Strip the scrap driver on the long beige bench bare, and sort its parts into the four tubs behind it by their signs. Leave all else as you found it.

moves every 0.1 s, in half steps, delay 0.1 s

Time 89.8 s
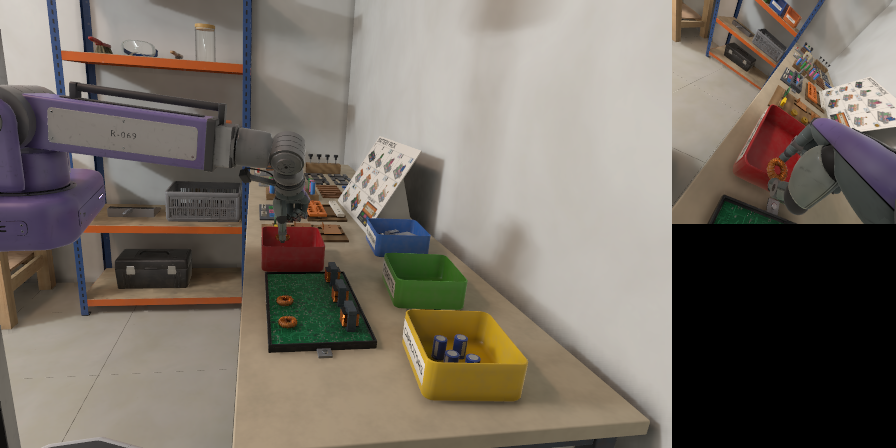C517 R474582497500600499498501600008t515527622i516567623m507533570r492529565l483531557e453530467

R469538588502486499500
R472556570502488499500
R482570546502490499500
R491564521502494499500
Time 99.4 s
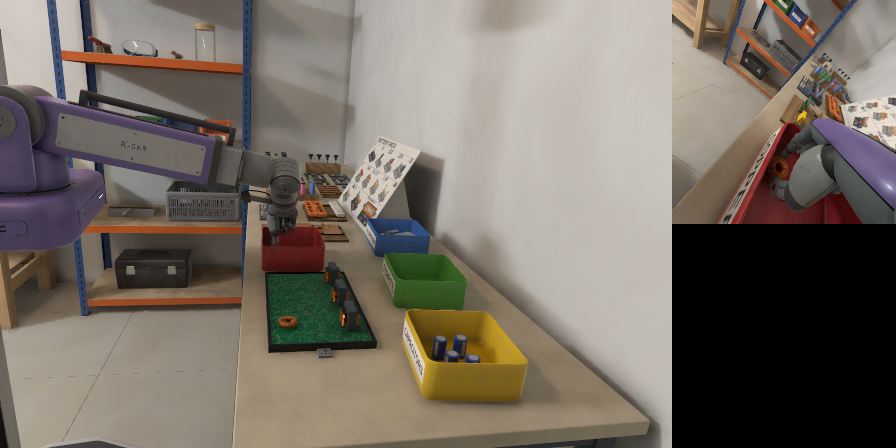C517 R467598518500600500485500599009t515529622i516574623m507532569r492529565l483531557e452543484

R500460494t500493499i499507500m500500505r500500503l500500503
R504448468500502500500t500488499i499509500m500501511r499501506l500500505
R512442439500506500500t500491500i499506500m500503512l500499507
R516454413500510500500i500501500m500503510l500501508
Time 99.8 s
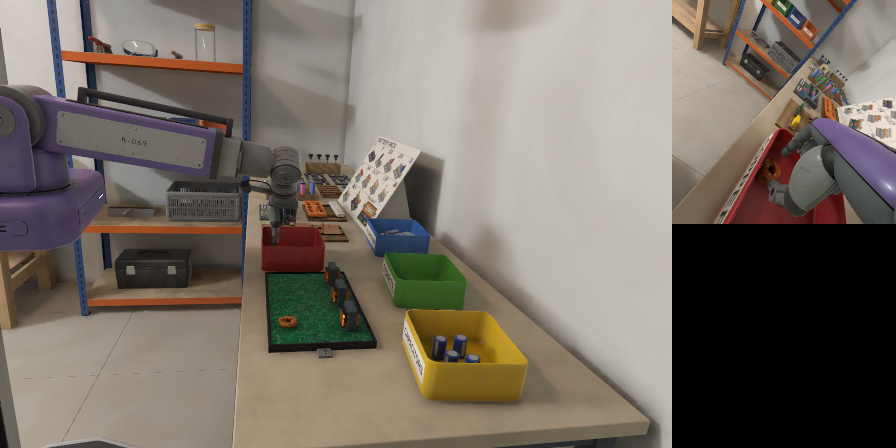C517 R468591516500600500485500599019t515523621i515580623m507532574r492529568l483531559e451537482

R519470399500510500500i500498500m499503507r500501503
R519484395500510500500i500497500m500501503r500501503l500501504
R520490390498510501500i500497500m500501503r500501503
R522496389498510501500i500497500r500501503l500501502
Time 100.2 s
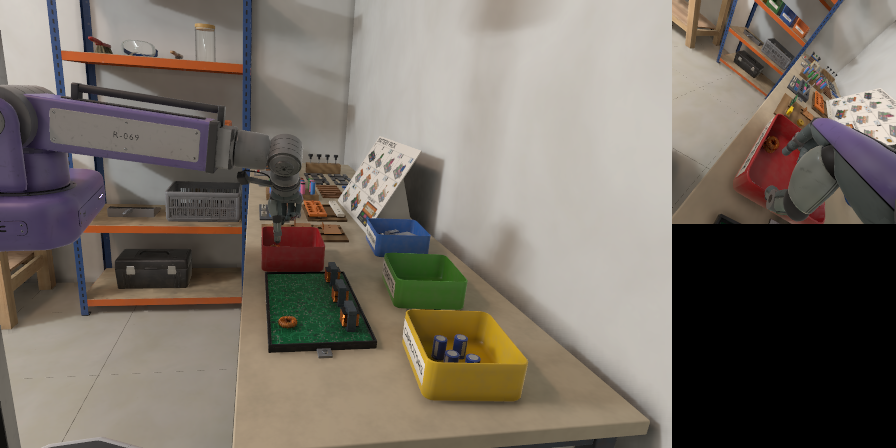C517 R472583496500600501492499600026t515518621i515581623m506536585r492530574l482531566e452531466

R522500389498508501500i500497500r500501503l500501502
R522502389498508501500l500501502
R521500392498510501500l500501503
R521500392498510501500
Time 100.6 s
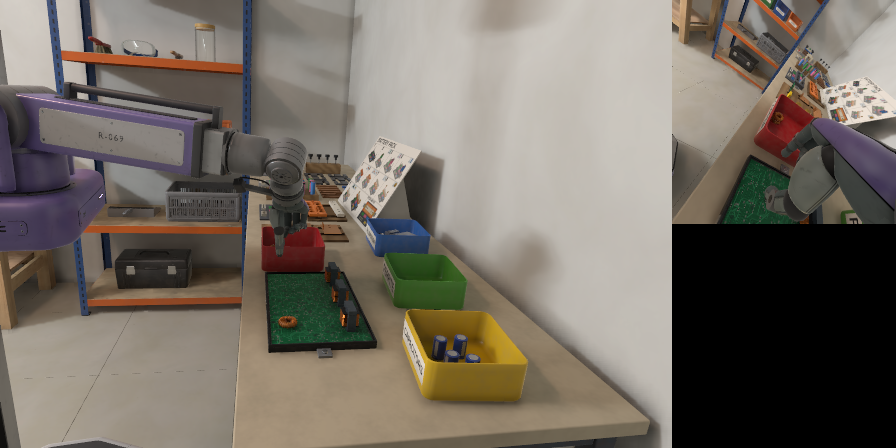C517 R476583473500600501499499600024t515518622i515578623m507536587r492532578l482532569e455531447

R522502389497510499500
R522506389497510499500
R522512389498510501500
R521524394498510501500
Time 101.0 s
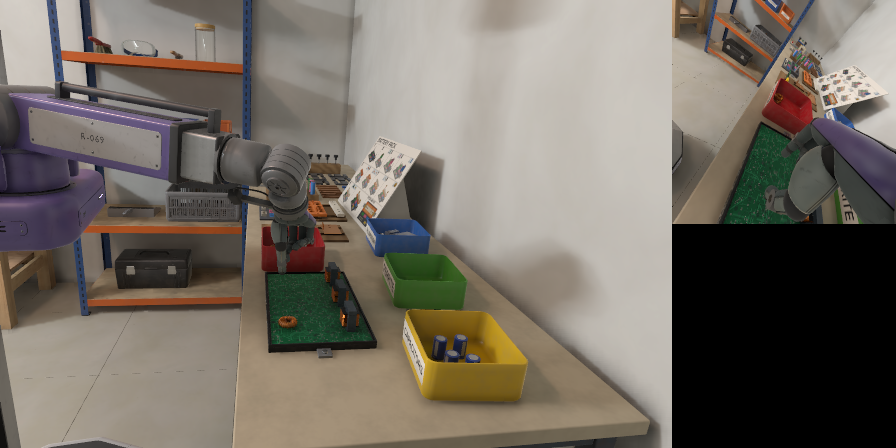C517 R481583450500600501507499600024t515518622i515577623m507536587r492532578l482532570e458531429

R518536402498510501500
R515552425
R510562451499504498500
R503556477499504498500
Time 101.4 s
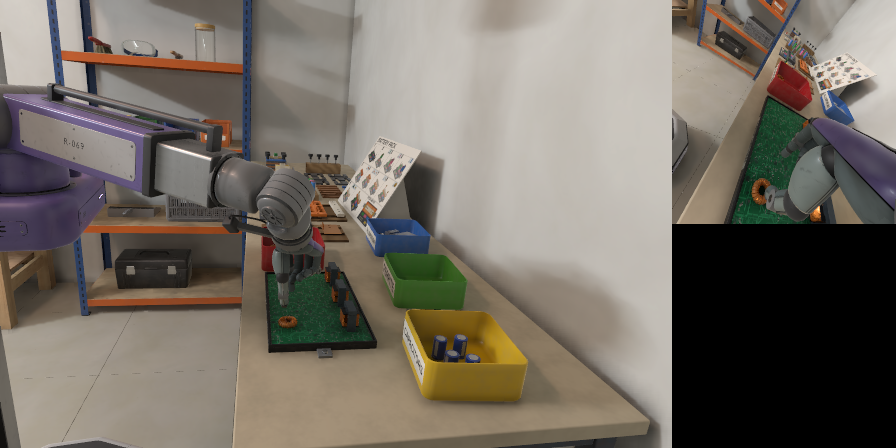C517 R485591430500600501513499599024t515518622i515577623m507536587r492532578l482532570e462537412

R500536494
R500516500
R498504501498500501500
hold
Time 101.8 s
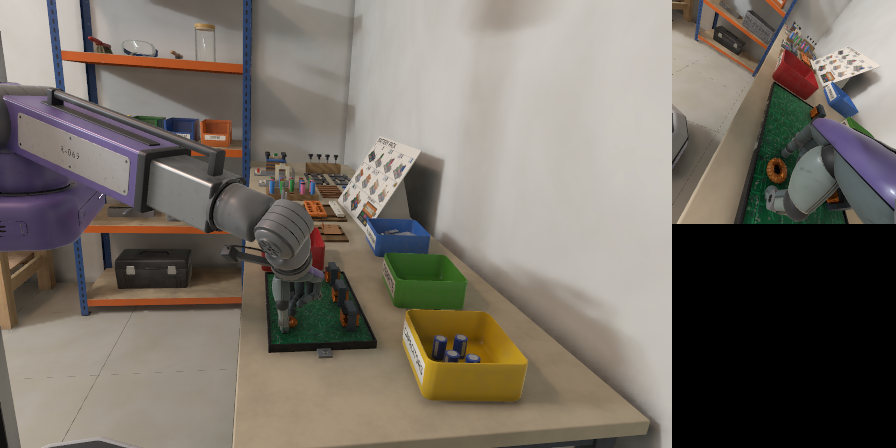C517 R485599427500600501515499599024t515518622i515577623m507536587r492532578l482532570e462544409

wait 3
R500500500
R501500502
hold
hold
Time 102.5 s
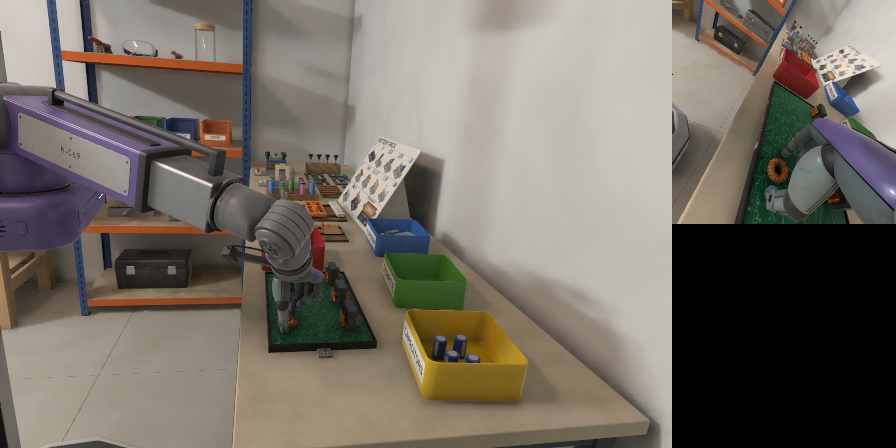C517 R485599427500600500515500599024t515518622i515577623m507536587r492532578l482532570e463544409

hold
Rt501502500i500496500
Rt501503500i500495500
hold
Rt500503500i500496500
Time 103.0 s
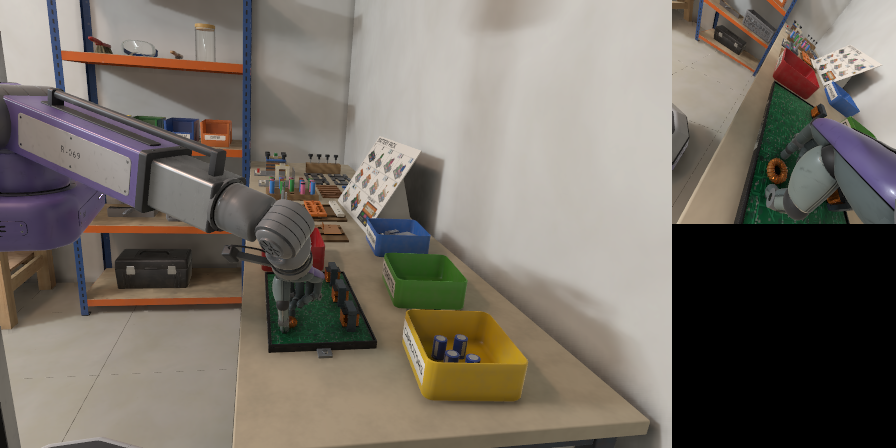C517 R485599427500600500515500599020t515520622i515573623m507536587r492532578l482532570e463544409

Rt500503500i500496500
Rt500503500i500496500
Rt500503501i500496500
Rt500504501i500496500
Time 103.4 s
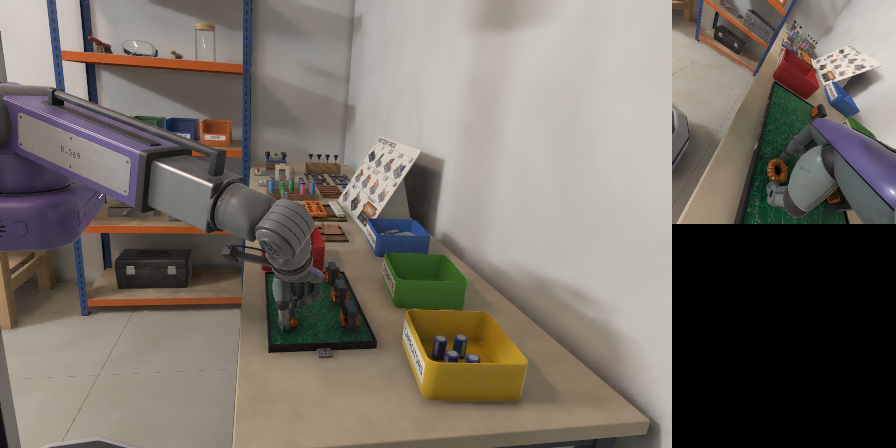C517 R485599427500600500515500599015t515523622i515569623m507536587r492532578l482532570e463544409

Rt500504500i499500500
Rt500506500
Rt500509498i501490499
Rt502525491i504472493m500499496r500499496l501499497
Rt505538481i508458483m500498496l501499496
Rt505542477i509455479m500498496r500499496l502499496
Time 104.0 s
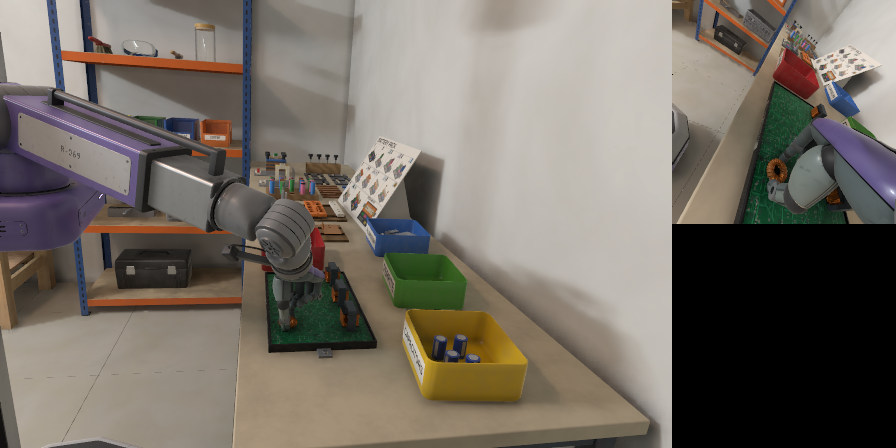C517 R485599427500600500515500599010t515526622i515567623m507535584r492531576l482532568e463544410

R499498498t505543477i509455479m500498496r500499496l502499496
R498494501i509455478m500498496r500499496l502500496
R498490501i509454478m500499496r500499496l501499496
R500488500m500499496r500499496l501499496
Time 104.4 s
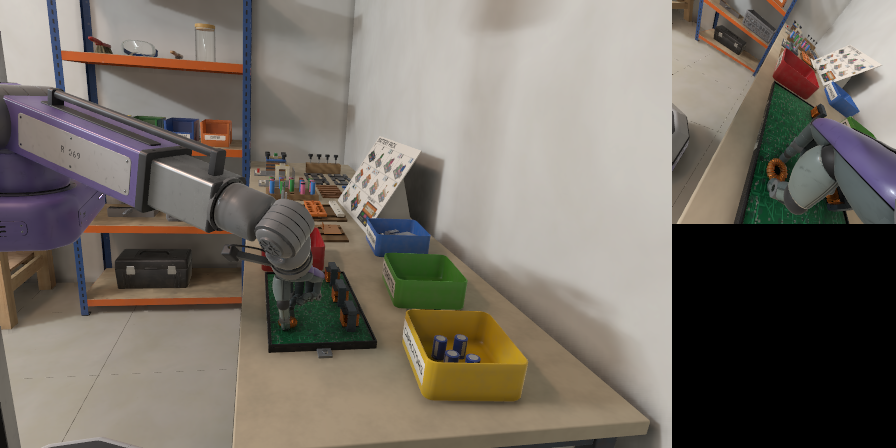C517 R485599427500600500515500599008t515526622i515567623m507533580r492530572l484531563e462544409

R498480501m500499496r500499496l500499496
R498466501m500499496r500499496
R496456517500498500500t506542477m500499496r500499496
R491446541500494500500m500499496r500500496l500501499
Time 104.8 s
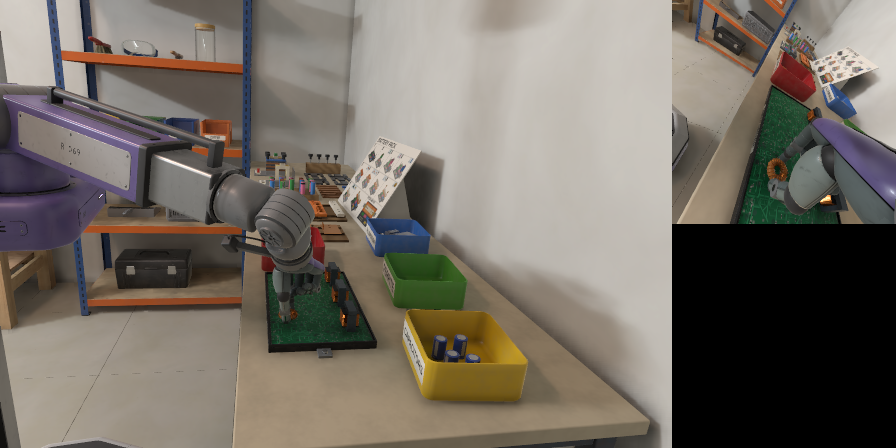C517 R485594428500600500515500599008t515527622i515567623m507532575r492529568l483530559e462541410

R484446567500492500500
R482458587500492500500m500500497r500500497l500501499
R481474601500490500500
R478484604502490499500
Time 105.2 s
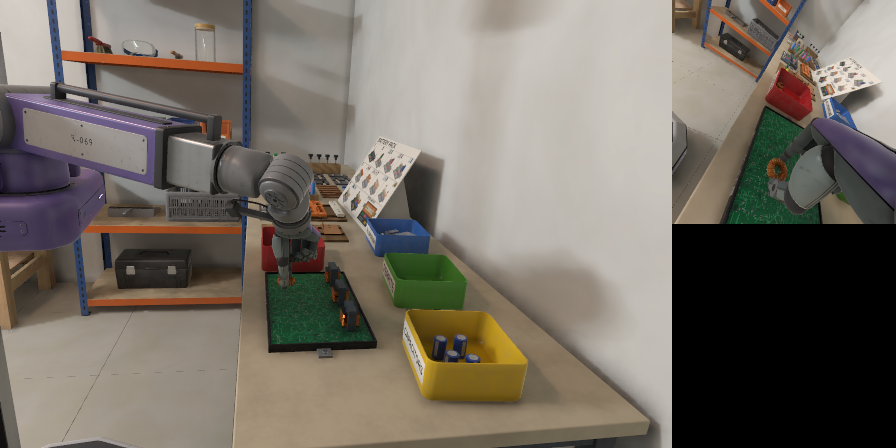C517 R482585443500600499509501600007t515527622i515567623m507532571r492529565l483531557e460533421

R477492607502490499500
R479496606502490499500
R479498606503490501500
R478500604503490501500
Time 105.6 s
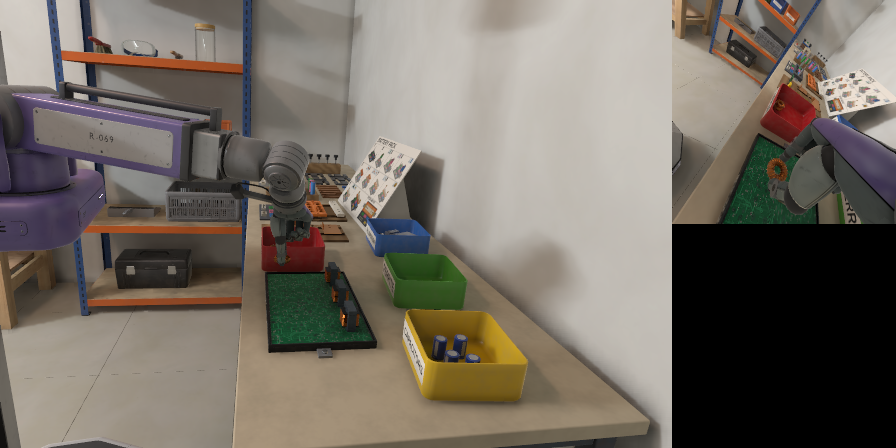C517 R478583466500600499501501600007t515527622i515567623m507532571r492529565l483531557e456531440

R480500603502492499500
R478500604502492499500
R478498604502490499500
R479500606502490499500
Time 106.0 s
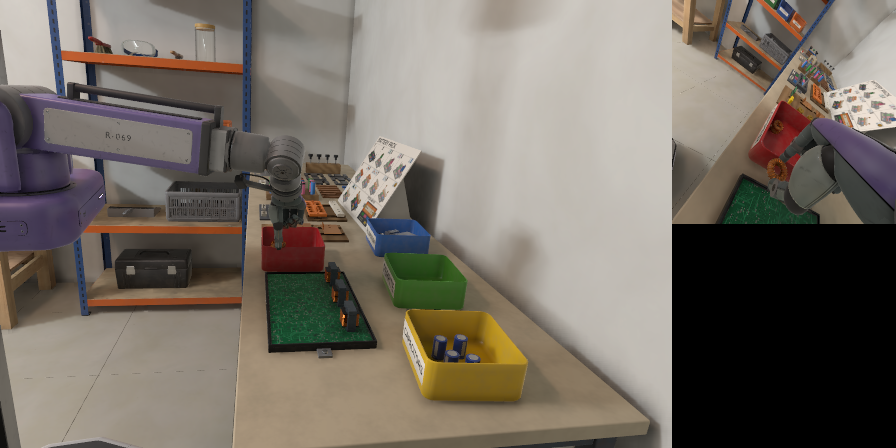C517 R473583488500600499494501600007t515527622i515567623m507532571r492529565l483531557e453531458

R481504605503490501500
R480510603503490501500
R483524589502492499500
R487542568502494499500
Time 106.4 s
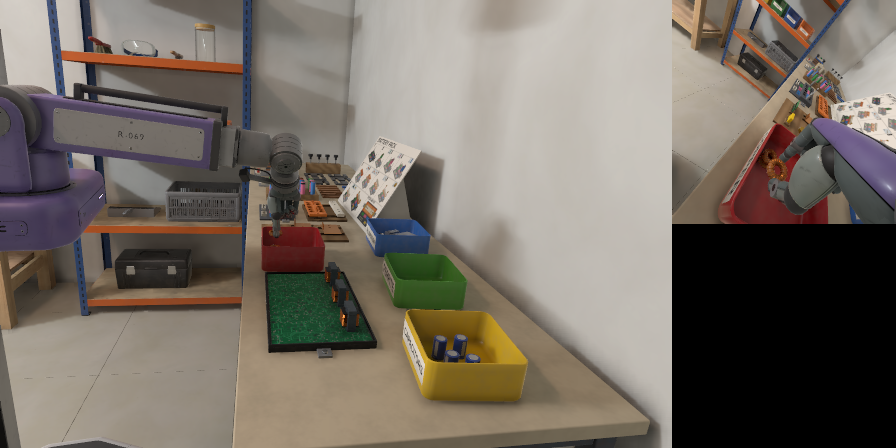C517 R468586512500600499486501599007t515527622i515567623m507532571r492529565l483531557e451533480

R491548542502496499500
R496540517
R499524503
R499510498
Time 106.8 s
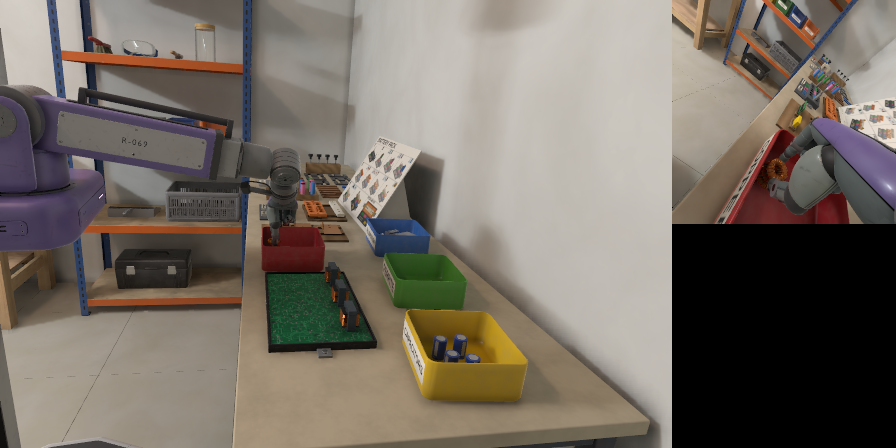C517 R467594518500600500485500599007t515527622i515567623m507532571r492529565l483531557e451539485

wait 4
R501498497
hold
hold
R499498498500498500500
hold
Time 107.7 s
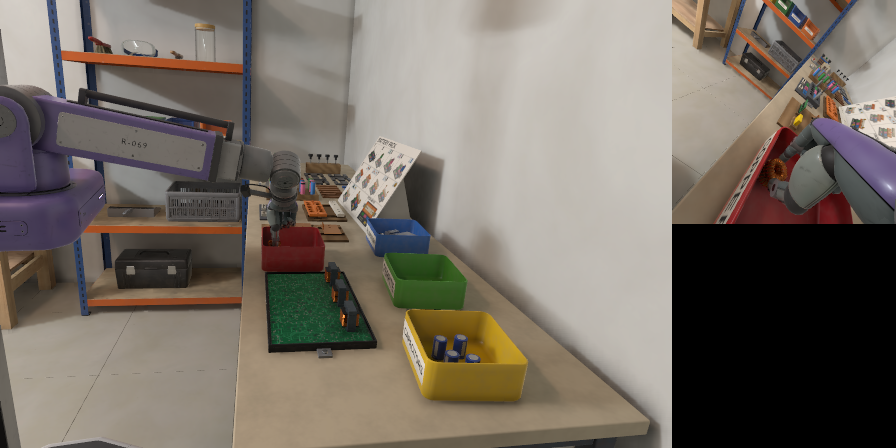C517 R467595518500600500485500599007t515527622i515567623m507532571r492529565l483531557e451540484

hold
R499500498t504523492i504475493
Rt501500500i501500500r500500499
R499500498t499500500i500501500r500500499
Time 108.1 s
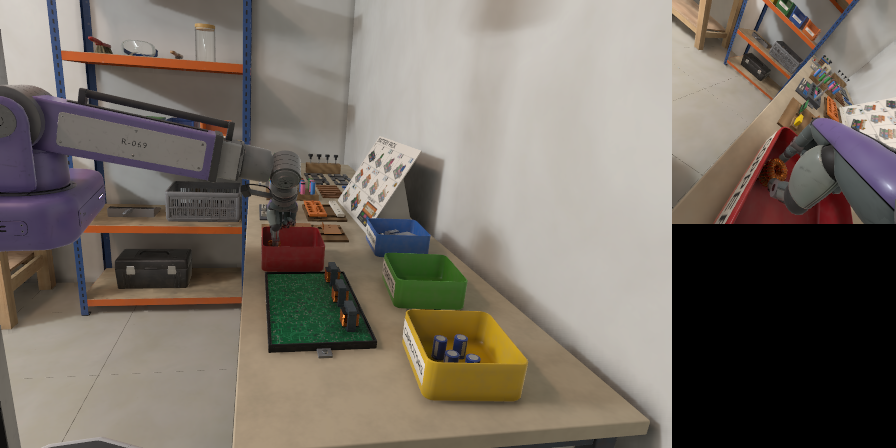C517 R467595518500600500484500599008t515527622i516567623m507532571r492529565l483531557e451540484

R499500498t499500500i499501500r499500500
R499498498t499500499r499500500
R499492498t500500499i499500500r501500500
R499476498t500496499i499504500m500500501r500500501l500500501
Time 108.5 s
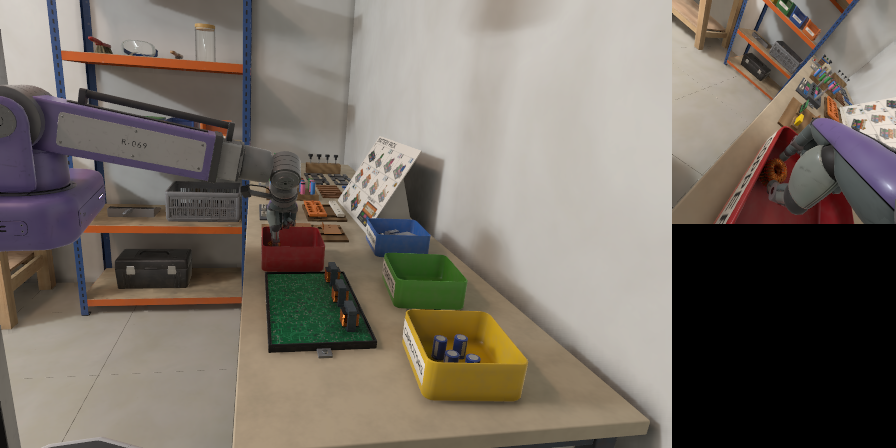C517 R467595518500600500484500599011t515524622i516570623m507532570r492529565l483531557e451540484

R502460495t501492500i500508500m500500506r500500503l500500502
R517444478t500491500i500510500m500502510r499502509l500500509
R536436457t500492500i500510499m500502507l500500506
R554446437t500495500i500506500m500501504r499501506l500501509
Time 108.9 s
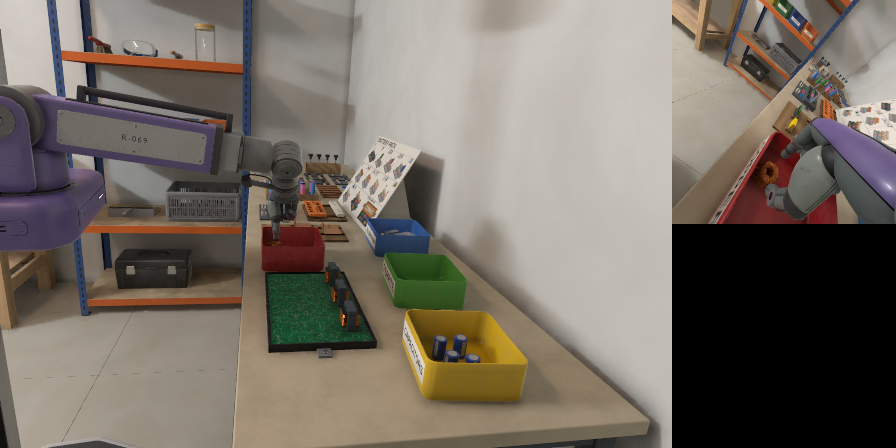C517 R470585515501600500484500599024t515517622i515579623m507533578r492529571l483531562e454531481

R567464425i500502500m500501503r500501503
R572480418i500499500m499503507r500501503l500501503
R573490416r500501502l500501502
R573494416m500501503l500501502
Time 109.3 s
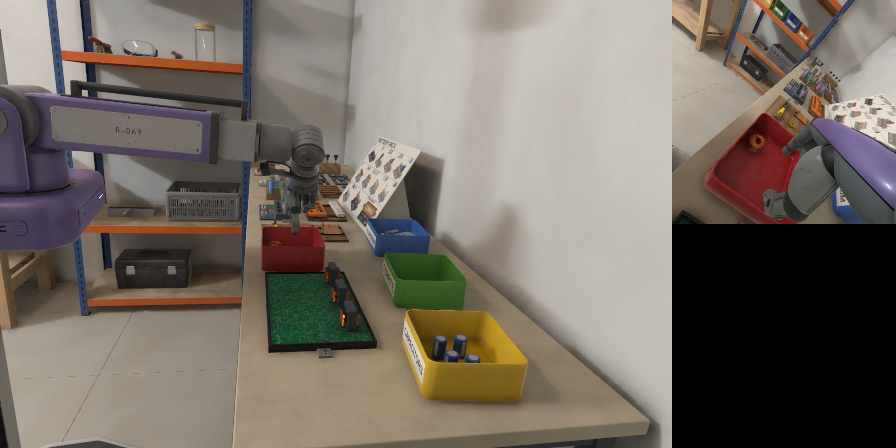C517 R482579502500600500484500599030t515513622i515583623m507534582r492531576l482531568e465527472

R573500416m500501502l500501502
R572512416l500500502
R566526423l500500502
R548546443498498501500
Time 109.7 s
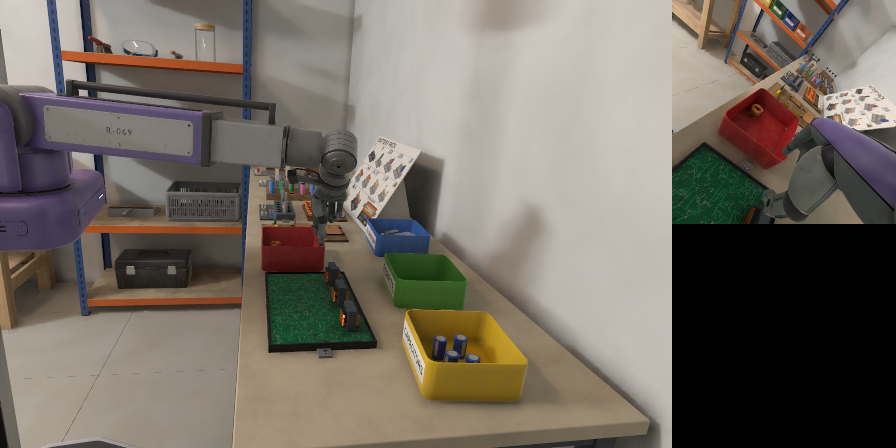C517 R497579484500600501484499599031t515513622i515582623m506536586r491532578l482532569e480528457

R529562464
R513556484
R502536495
R498514501
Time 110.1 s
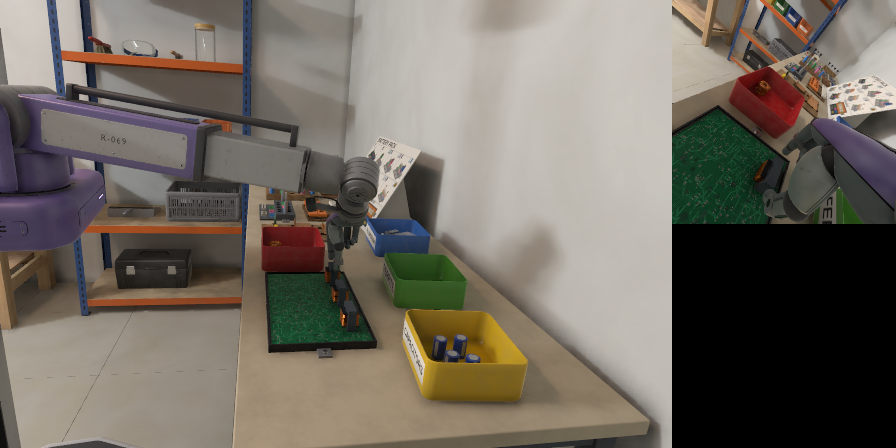C517 R505591476499600500483500599031t515513622i515582623m506536587r491532578l482532570e489538450

R498504501
hold
hold
Rt500501500i500497500
Rt500504500i500494500
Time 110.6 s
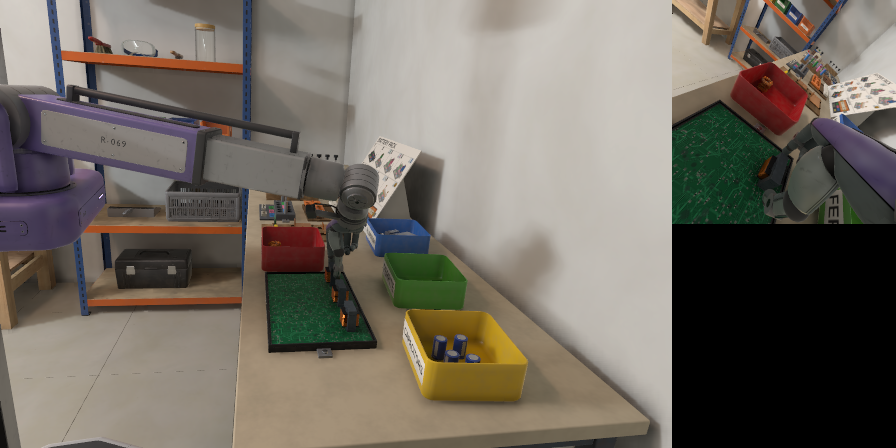C517 R505593476500600500483500599031t515513622i515582623m506536587r491532578l482532570e489539450

Ri500493500
hold
Rt500502500i500495500
Ri500501500
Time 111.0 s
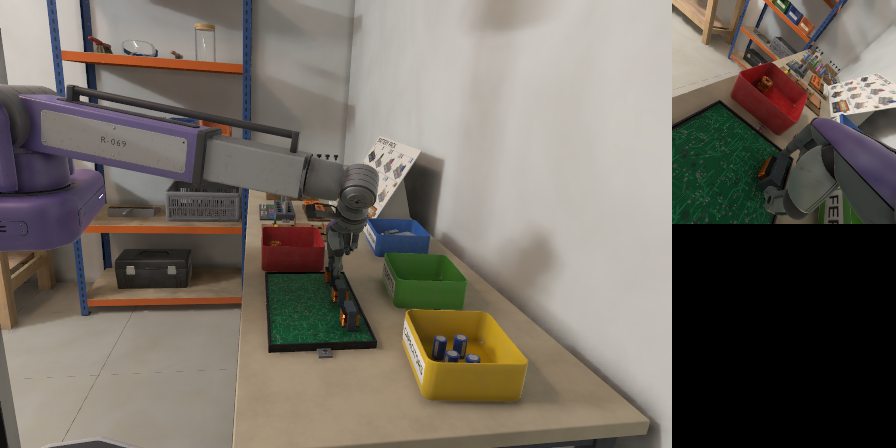C517 R505593476500600500483500599024t515517622i515575623m506536587r491532578l482532570e489539450

hold
Rt500502500
Rt500504500
hold
Rt500504500
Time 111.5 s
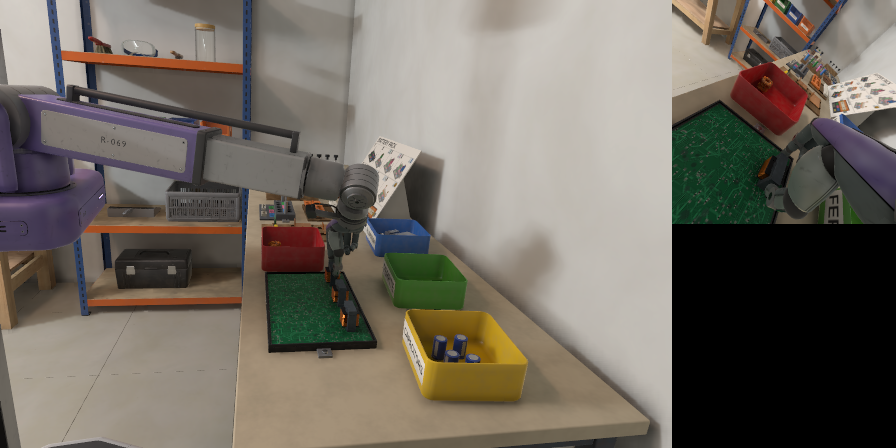C517 R505593476500600500483500599021t515520622i515577623m506537587r491532578l482532570e489539450

Rt500499500
Rt501516496i501482498m500499498r500499498l501500499
Rt503533488i504464491m500498496r500499496l501499497
Rt505544478i507453482m500498496l502499496
R497494499m500498496r500499496l502499496
R499492498t506545477i508453481m500498496r500499496l502500496
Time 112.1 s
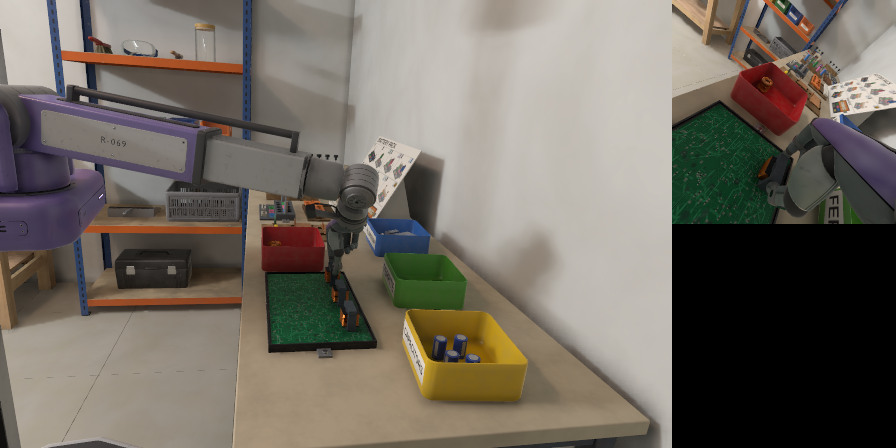C517 R505593476500600500483500599016t515523622i514573623m506535584r492531575l483531567e489539450

R498488501i508453480m500498496r500499496l501499496
R498482501m500499496r500499496l501499496
R500472500m500499496r500499496l500499496
R506464500500502500500m501499496r500499496
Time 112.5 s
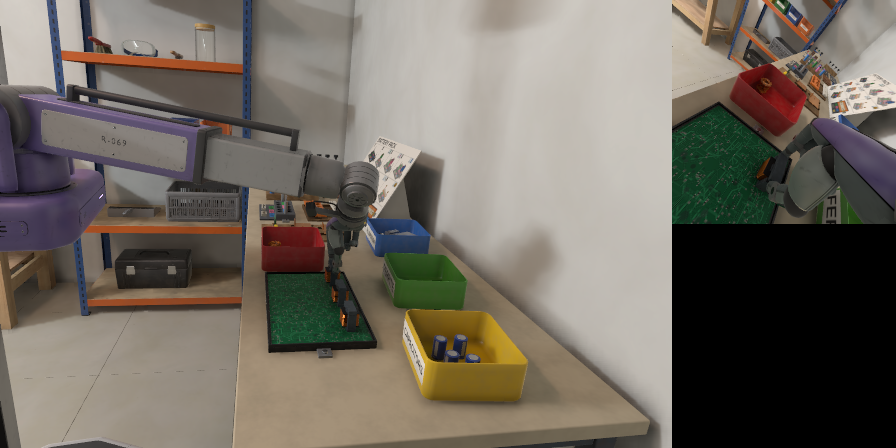C517 R505591476500600500483500599014t515524622i515574623m506533579r492530571l484530562e489538450

R532452504502504499500m501499496r500499496l500501498
R560446508502506499500m500499496r500499496
R585458513500506500500
R599474514500508500500m500500497r500500497l500501499
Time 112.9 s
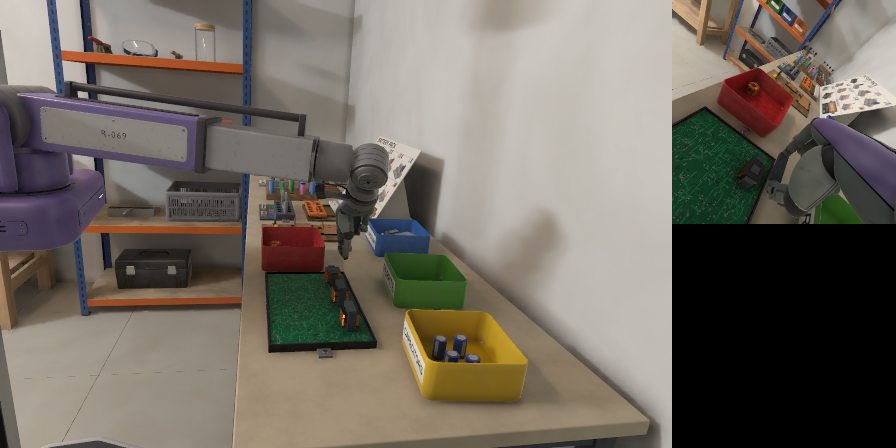C517 R512582477500600501486499599013t515524622i515574623m507532574r492528567l483530558e494530451

R607490514499508498500
R603506514499508498500
R585536513500506500500m500501498r500501497
R562566509502506499500
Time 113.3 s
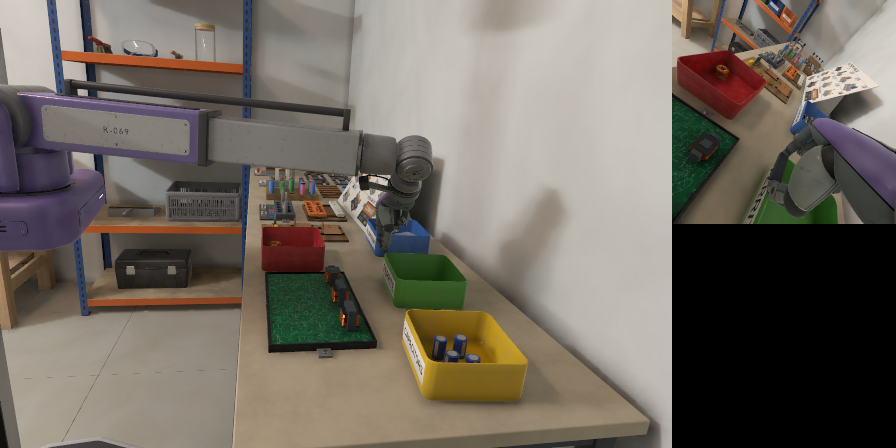C517 R536580481499600500492500600013t515524622i515574623m507532571r492528565l483531557e519530454

R530582505501504497500
R507584501
R497564499
R497538497
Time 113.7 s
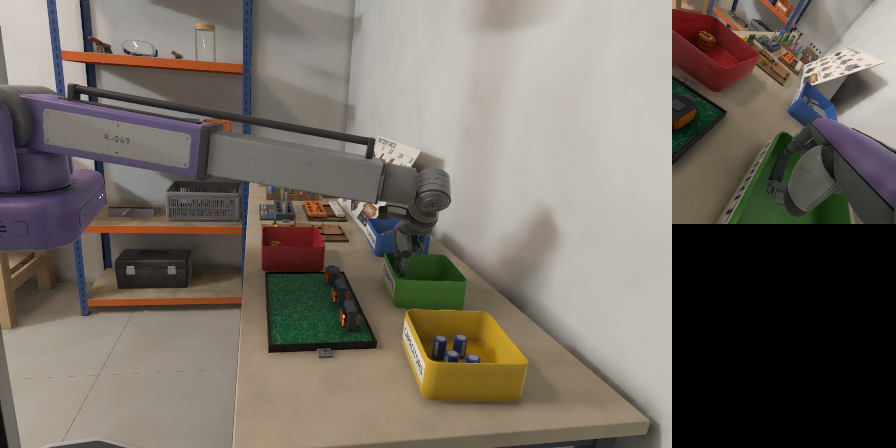C517 R542595482500600500494500600014t515524622i515574623m507532570r492529564l483531557e523542454

R497516499
hold
R497498499
hold
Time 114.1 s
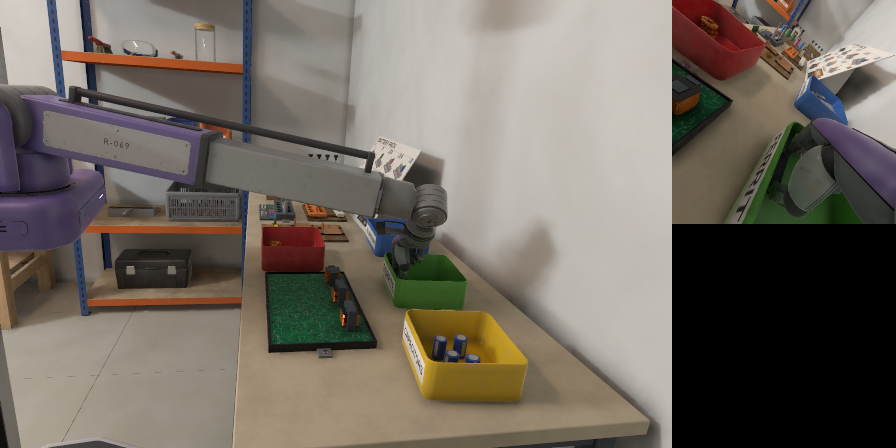C517 R542601482500600500494500600014t515524622i515574623m507532570r492529564l483531557e523547454

hold
hold
hold
R497496499
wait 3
R498498501t502524492i503473494r500500499
R498500501t501500500i500499500r500500499l501500500
Rt500499500i500501500r499500500l500500499
R497500499r499500500l499500500
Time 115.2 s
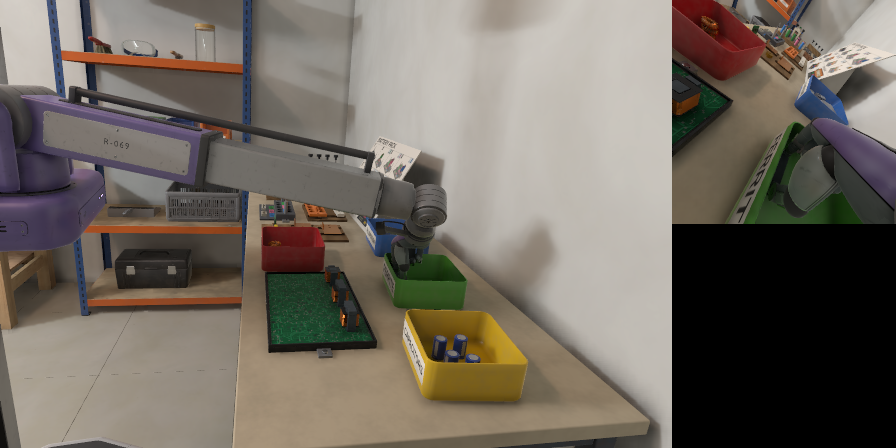C517 R542601482500600500494500600017t516522622i515575623m507532570r492529564l483531556e522547454

R497496499i501501500r500501500l500500501
R497490499t500500499i500501500r501500500
R497472499t500496499i500504500m500500501r500500501
R497454497t500489500i500508500m500501508r500499505l500501504
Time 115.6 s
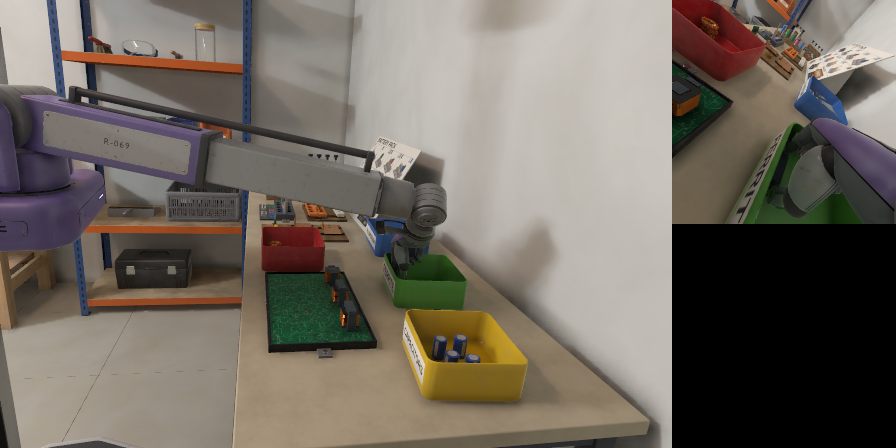C517 R542600482500600500494500600018t515521621i515578623m507533570r493529564l483531557e522547454

R487428490500498500500t500490501i500508500m500502509r499499506l500500506
R474414478500496500500t500495501i500504500m499502509r499502509l500500510
R452426457500494500500i500499500m499503508r499502507l500500506
R433450441500494500500m499502507l500501507
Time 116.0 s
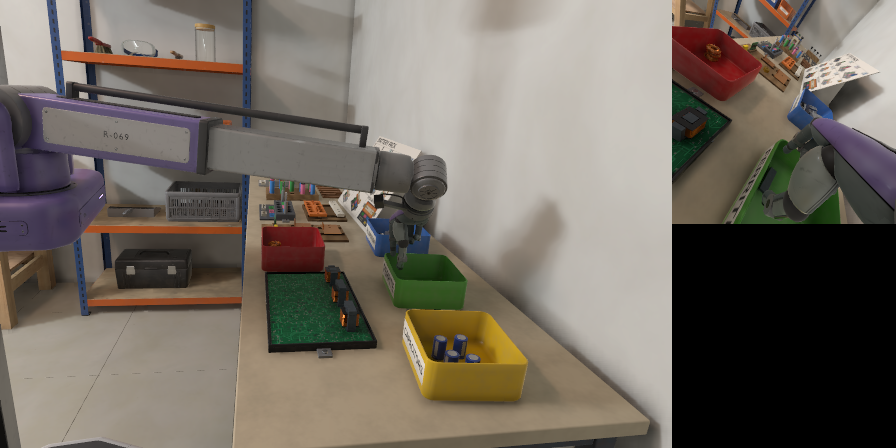C517 R538585479500600500492500600032t515512622i515585623m507534579r492530573l482531564e520535453

R420476431500494500500i500497500m500501503r500501503
R416494427499494503500m500501502
R414508427499492503500m500501502l500501502
R417518430500492500500l500501502
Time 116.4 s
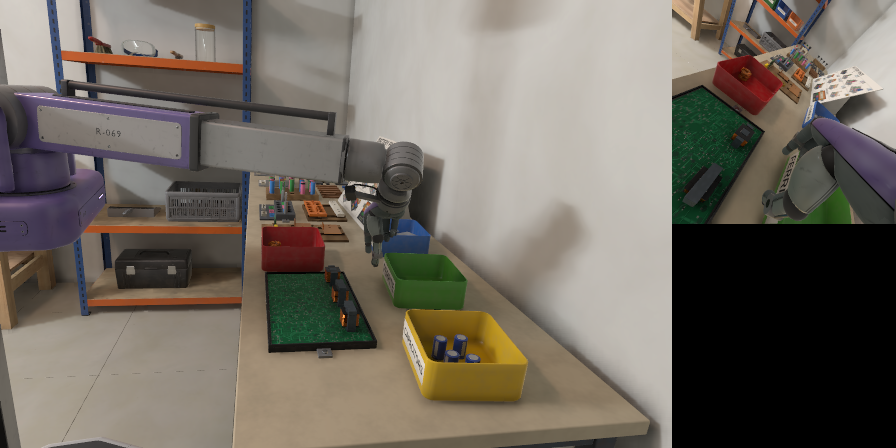C517 R520581462500600500487500599031t515513622i515582623m506536585r491531578l482532569e502530438

R430536440500494500500
R449550456m500500501l500500501
R474548478499498503500
R491536493
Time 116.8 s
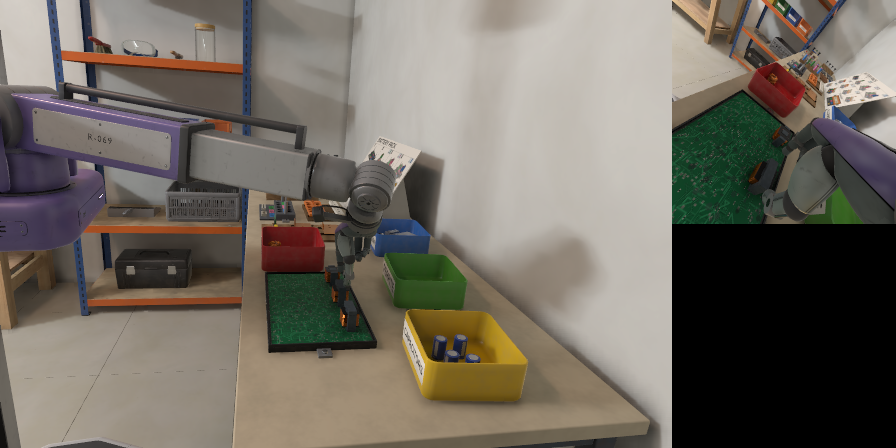C517 R509589453501600500484500599031t515513622i515582623m506537586r491531578l482532570e493535431

R499518498
hold
R498500501
hold
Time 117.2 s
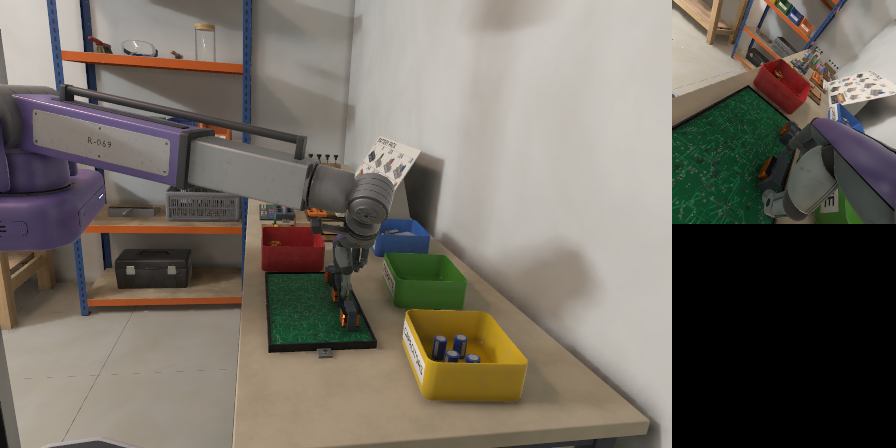C517 R509593452500600500484500599031t515513622i515582623m506537587r491531578l482532570e493539430

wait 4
R500500500
hold
hold
hold
Rt500503500i500495500
Rt500505500i500493500
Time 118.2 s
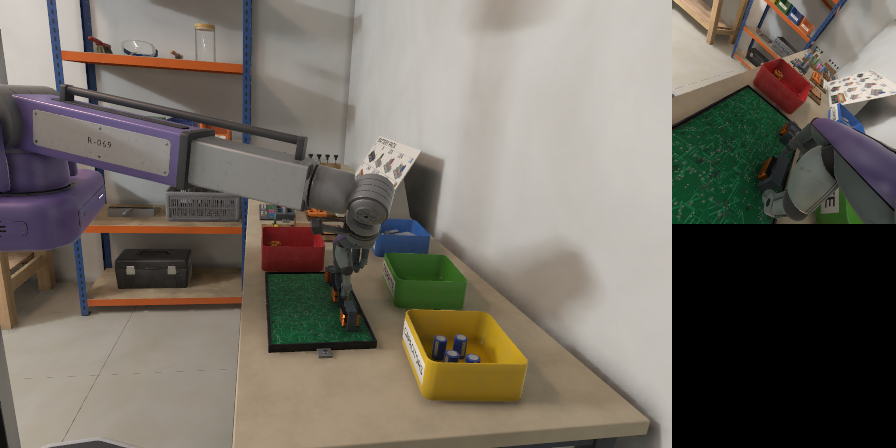C517 R509593453500600500484500599031t515513622i515582623m506537587r491531578l482532570e493539431

Ri500493500
Ri500494500
hold
Rt500501500i500501500
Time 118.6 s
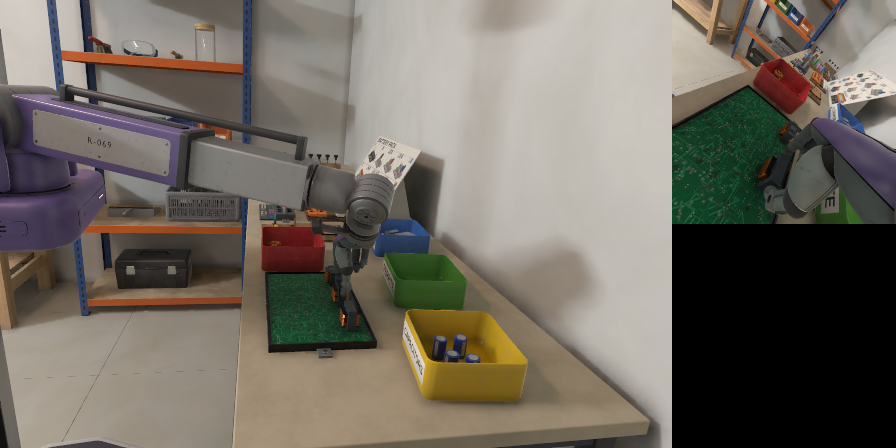C517 R509593453500600500484500599023t515518622i515574623m506537587r491531578l482532570e493539431

Rt500502500
Rt500502500
Rt500505500
Rt499505500
Rt500502499
Rt501518495i501482498m500499498r500500498l501500499
R498498501t503535486i504464490m500498496r500499496l501499496
Rt505545478i507454482m500498496l502499496
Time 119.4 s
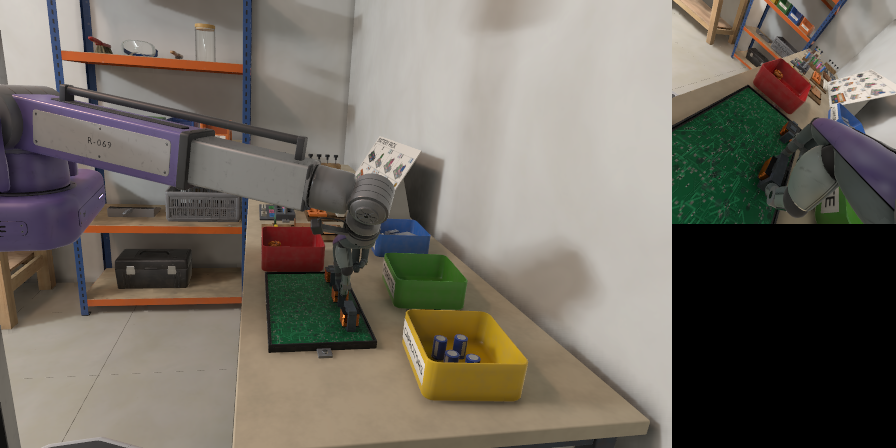C517 R509593453500600500484500599018t515522622i515573623m506536586r492531577l482532569e493539431

R500496500m500498496r500499496l502499496
R500492500t506546476i508454480m500498496r500499496l502500496
R498490501i508453480m500499496r500499496l501499496
R498486501m500499496r500499496l501499496
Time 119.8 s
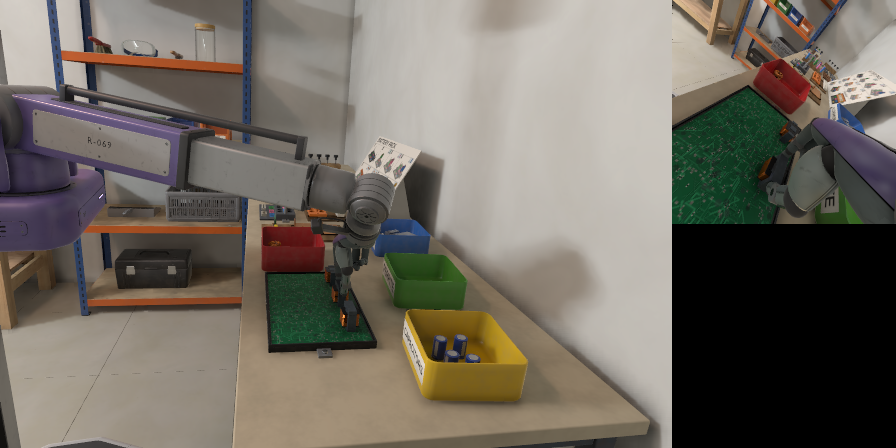C517 R509593453500600500484500599015t515523622i515573623m506534581r492530573l484531564e493539431

R501476502m500499496r500499496l500499496
R503470503499502498500t506544477m500499496r500499496
R523464510499508498500i508451479m500499496r500499496
R555462523500516500500m500499496r500500496l500501499
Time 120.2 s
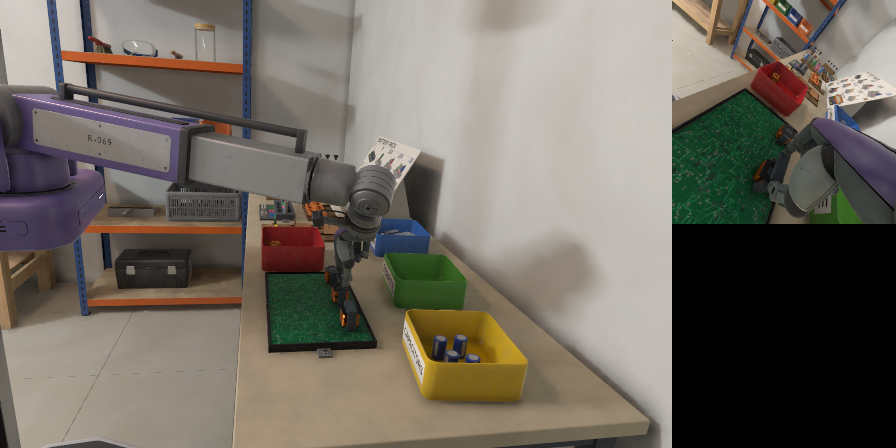C517 R509589453500600500484500599014t514525621i516574623m506533576r492529569l484530559e493536431

R581470534500522500500
R596480538500526500500m500500497r500500497l500501499
R600492543502528499500
R602502542502528499500m500501498r500500497
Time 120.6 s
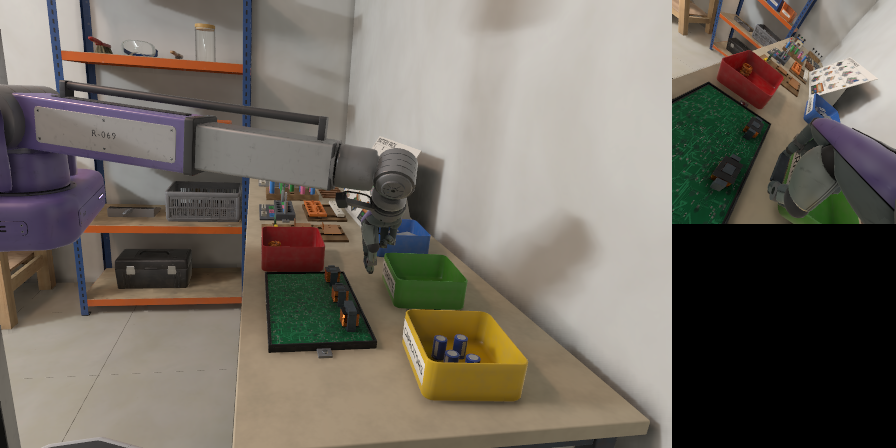C517 R525583459500600499498501600013t514525621i514574623m507532572r492529566l483531557e504531436

R597516542501528497500
R592536540499526498500
R573554531499524498500
R549570519501518497500
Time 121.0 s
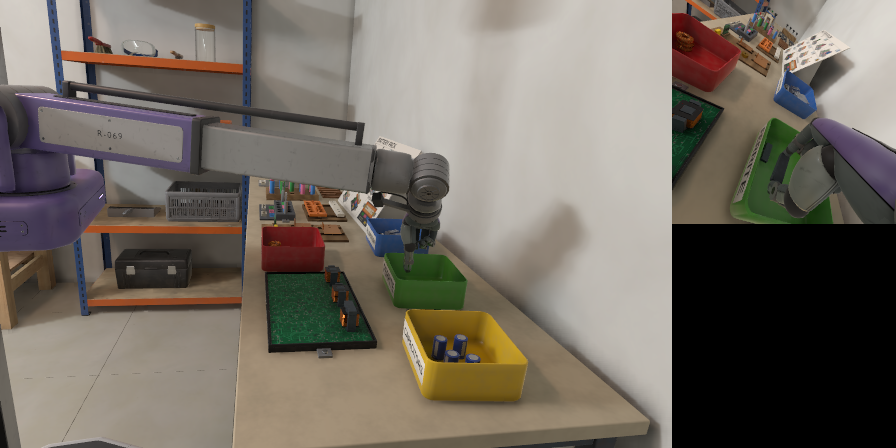C517 R546586469499600500518500598014t514525621i514574623m507533570r492528564l483531557e519534443

R523566508501512497500
R508550503
R500528500
hold
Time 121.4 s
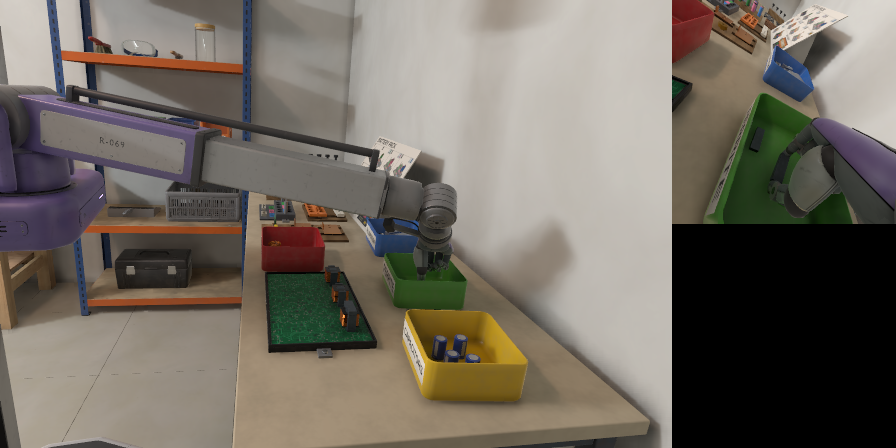C517 R553599471499600500527500596014t514525621i514574623m507533570r492528564l483531557e524545445

R497500499
hold
hold
Rt503524492i504473494r500500499
R497500499t501500500i500499500r499500500
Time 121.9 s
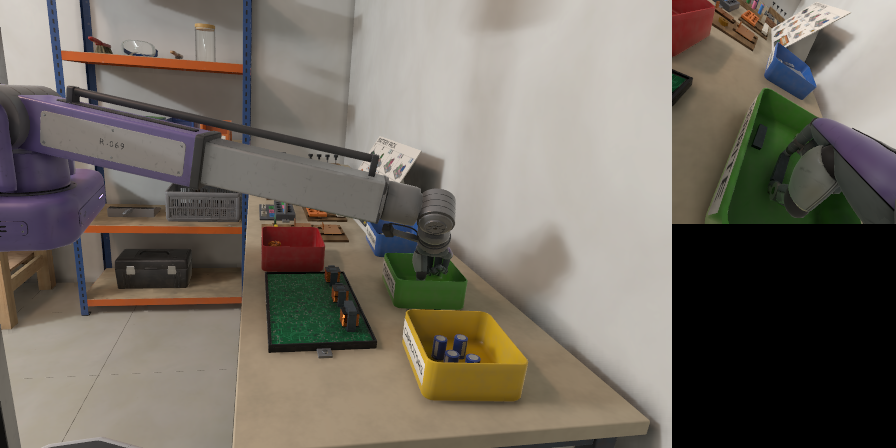C517 R553601471500600500527500596014t514524621i514574623m507533570r492528564l483531557e524547445

Rt500499500i500501500r499500500
Ri500501500r500500499
Rt500501499i500501500r501500500
R498490501t500500499
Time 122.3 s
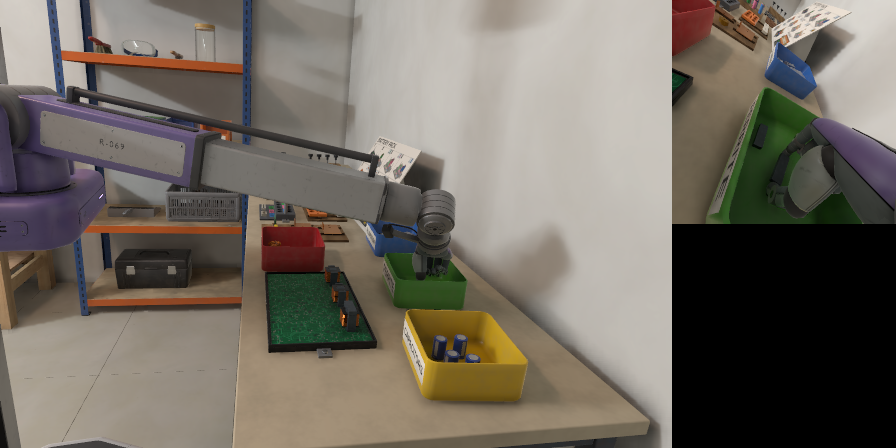C517 R553601471500600500527500596018t515522622i514577623m507533570r492528565l483531557e524547445

R497472499t500496500i500504500m500500501l500500501
R496454495t500489500i500509500m500502505r499501506l500500502
R484432483500494500500m500501510l500500509
R467422468500486500500t500494500i500504500m500502509l500500506
